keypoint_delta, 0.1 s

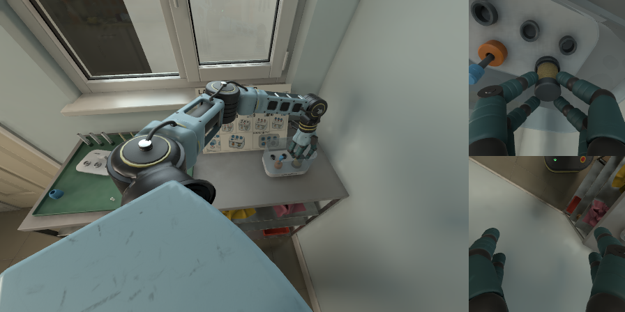R 421 268 -13, 0 100 0, -59 0 81, 112, tips 19 -66 131, 19 66 131, -19 66 131, -19 -66 131. L 277 524 405, 9 98 -19, 90 0 44, 20, tips 19 19 131, 19 -18 131, -19 -17 131, -19 17 131. Base. Head 54 52. Camera 616, 0 79 61, 100 0 0

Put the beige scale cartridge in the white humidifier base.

R500500500500500500500500500 L500475500508499504492499496t499504500i500496500m500494500r500507500 B500500500
